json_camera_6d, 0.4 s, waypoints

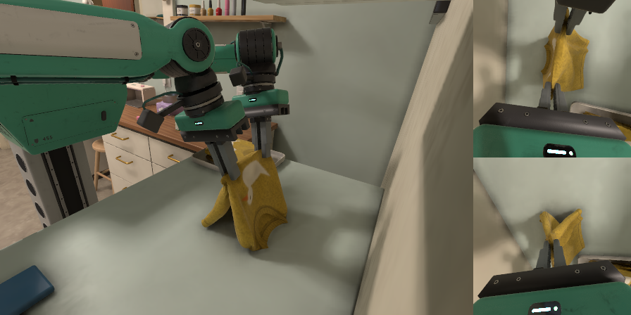R -12 25 437, 31 84 44, -79 -3 61, 7. L 55 -12 520, 7 99 13, -78 -2 62, 7. Base. Camera 360, 3 -90 -44
{"right": {"position": [-0.012, 0.025, 0.437], "rotation": [-0.526, 0.535, -0.661, -0.794, -0.029, 0.608], "gripper": 0.007}, "left": {"position": [0.055, -0.012, 0.520], "rotation": [-0.615, 0.144, -0.775, -0.785, -0.020, 0.620], "gripper": 0.007}, "base": [0.000, 0.000, 0.000]}

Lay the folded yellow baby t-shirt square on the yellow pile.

{"right": {"position": [-0.012, -0.038, 0.420], "rotation": [-0.511, 0.536, -0.672, -0.790, 0.016, 0.613], "gripper": 0.006}, "left": {"position": [0.054, -0.075, 0.503], "rotation": [-0.615, 0.147, -0.775, -0.781, 0.021, 0.624], "gripper": 0.006}, "base": [0.000, 0.000, 0.000]}
